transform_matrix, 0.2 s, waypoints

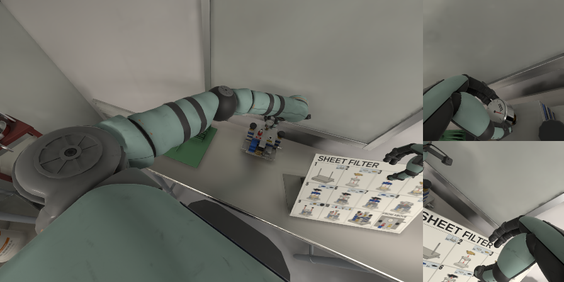R 444 -270 336, 0 -1 -100, 100 1 0, 43, tips 12 12 104, 18 67 105, 3 67 106. L 611 56 171, 0 0 -100, -73 -68 0, 35, tips 13 -14 104, 18 -62 105, 4 -63 105. Base. Head 33 54. Camera 57 38 675, 50 32 -81, 54 -84 0
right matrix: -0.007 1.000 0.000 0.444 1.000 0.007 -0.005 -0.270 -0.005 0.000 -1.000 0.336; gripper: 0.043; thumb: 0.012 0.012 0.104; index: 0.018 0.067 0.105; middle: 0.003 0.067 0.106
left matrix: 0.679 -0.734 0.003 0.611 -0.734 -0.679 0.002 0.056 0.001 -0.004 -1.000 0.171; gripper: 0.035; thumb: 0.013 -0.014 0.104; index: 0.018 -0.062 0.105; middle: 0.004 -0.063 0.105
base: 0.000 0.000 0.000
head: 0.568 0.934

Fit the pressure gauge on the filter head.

right matrix: -0.007 1.000 0.000 0.444 1.000 0.007 -0.007 -0.270 -0.007 0.000 -1.000 0.336; thumb: 0.013 0.011 0.104; middle: 0.003 0.067 0.105
left matrix: 0.679 -0.734 0.002 0.611 -0.734 -0.679 0.001 0.056 0.001 -0.002 -1.000 0.171; gripper: 0.021; thumb: 0.013 -0.028 0.102; index: 0.018 -0.054 0.104; middle: 0.004 -0.058 0.104
head: 0.567 0.934
